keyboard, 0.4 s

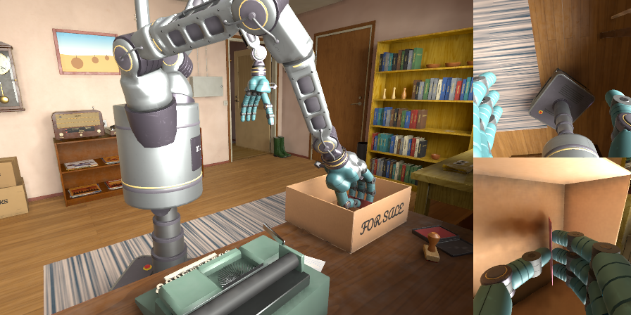R 465 422 999, 53 76 37, 63 -65 43, 0, tips 0 -17 231, 37 10 235, 0 10 235, -37 11 234. L 121 162 1566, 0 100 0, 48 0 -88, 202, tips 0 120 232, 37 -117 234, 0 -117 234, -37 -117 234. Camera 495, 0 24 97, 100 2 0

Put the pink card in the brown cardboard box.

R> z6 thumb 0 -4 0 index 0 4 0 middle 0 5 0 ring 0 4 0
